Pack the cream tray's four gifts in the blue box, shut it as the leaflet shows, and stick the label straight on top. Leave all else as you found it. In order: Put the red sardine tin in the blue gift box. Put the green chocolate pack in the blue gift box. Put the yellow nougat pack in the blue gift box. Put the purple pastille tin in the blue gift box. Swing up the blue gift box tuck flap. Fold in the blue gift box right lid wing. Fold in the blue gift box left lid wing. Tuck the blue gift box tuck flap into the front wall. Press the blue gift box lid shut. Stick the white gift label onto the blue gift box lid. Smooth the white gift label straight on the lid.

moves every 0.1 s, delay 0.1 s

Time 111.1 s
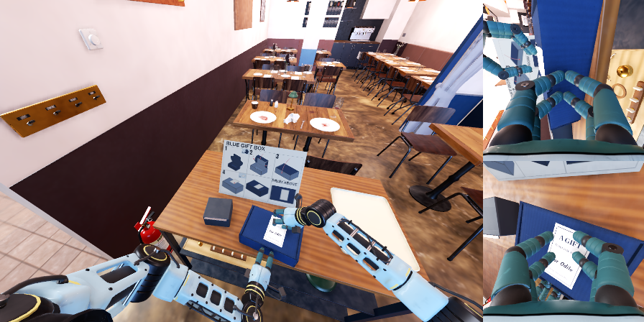C541 R541658336464587535591541493027t519478631i519521631m481522631r481479631e599604251 L525672309537534587487594469000t519509630i519495629m481493629r481507629e441614280

R508504516501494500500 L513500513500494500500r500498500
R508505517501493500500 L513500514500494500500t500499500
R508505517501493500500m500522502 L513500513500494500500m500501500
R507505516501493500500 L511500513500494500500
R505505514501495500500 L510500510499495500500i500501500m500502499r500498499
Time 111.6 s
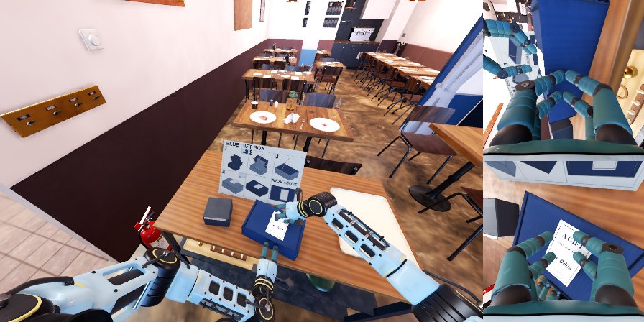C541 R544658343461587531591541501027t519478631i519521631m481523632r481479631e597602256 L530672315529533590490594468000t519509630i519495629m481492630r481506630e448615278

R504505510501496500500m500520502 L507500507499496500500t500498500m500502499
hold
Rm500519502
Lt500501501i500495502m500498502r500503502
Rm500518502 L500501501
Lr500503501
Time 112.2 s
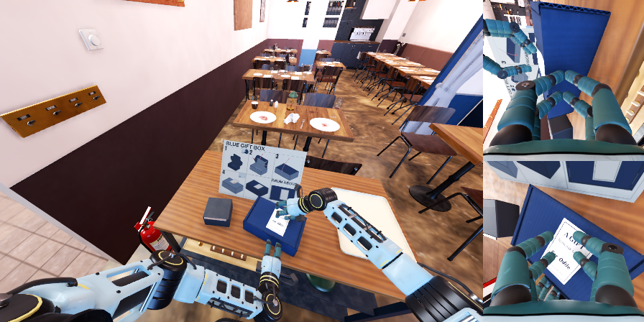C541 R545658345460587530591541505027t519478631i519521631m481524632r481479631e596601259 L532672317525534591491594467000t519509631i519495629m481492630r481507630e453615277

Rm500517502 Li500495502
R501505502 Li500495502
R502505505500500500500m500516503 Li500494502
R502504510
R498504516m500516503 L500500501i500495502
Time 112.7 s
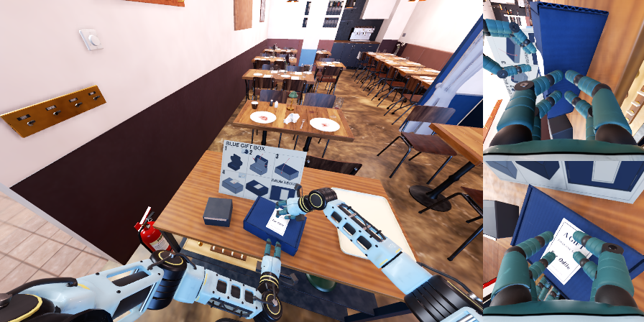C541 R545658347460587529591541505027t519478631i519521631m481523632r481479631e595601260 L532672317525534591491594467004t519510631i519490631m481490632r481509631e452615277

R492503520m500516502 Li500499501
R483503520m500515502 Li500501500
R477504517 Li500502499
R474505509m500512502 Li500502499
R474506500m500509502
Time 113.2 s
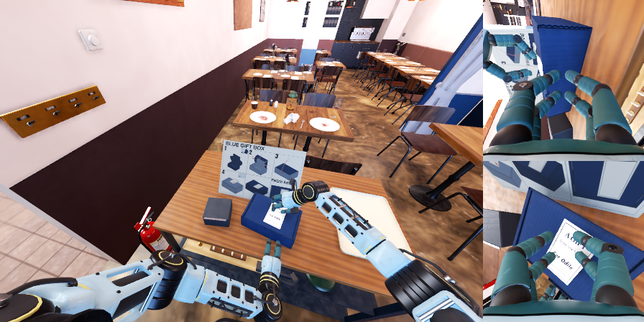C541 R540658353460587529591540505027t519478631i519521631m481527632r481479631e589600266 L532672317525534591491594467004t519510631i519489632m481490632r481509631e452615277

R476506489m500506502
R480507480m500504502
R492507475m500502502e513507483
R505506475m500503502
R516506475m500502501
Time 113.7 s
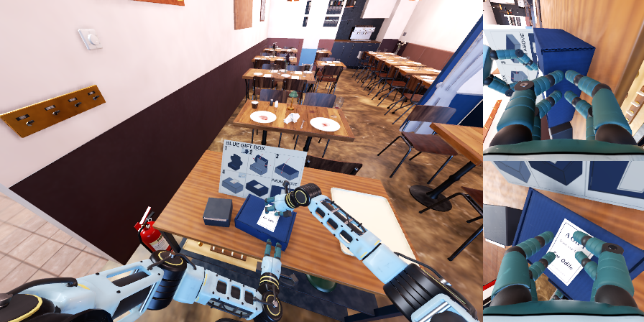C541 R534658348461587531592539506027t519478631i519521631m481525632r481479631e588602264 L532672315526534590491594467000t519510631i519495629m481490632r481509631e452615276

R521506475m500503501 Li500493503
R518505473 Lm500499500
R510506470m500504501 Li500489505
R498506466m500503500 Li500488506
R488508466m500499499 Lt499497499i500487506
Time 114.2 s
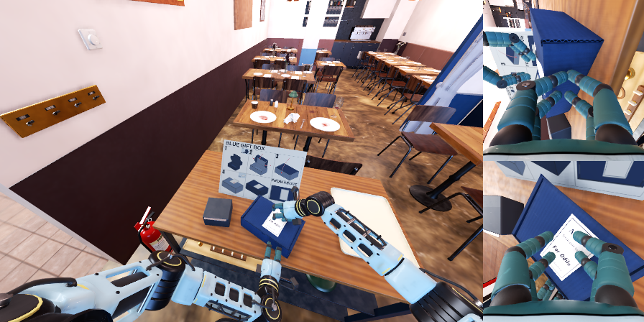C541 R541657341460586533591540508027t519478631i519521631m481528633r481479631e596602256 L532672313527535590490594466000t519512631i519499626m481490631r481509631e451615276

R478509474m500495499 Li500485507
R471511484m500488499 Li500491505m500504499r500497499
R472505505m500493499 Lt500497499i500499501m500506498r500495498
R469507509m500487499 Lt501500500i500494503m500499500r500501500
R470508511m500481498 Li500492504m500498500r500502501
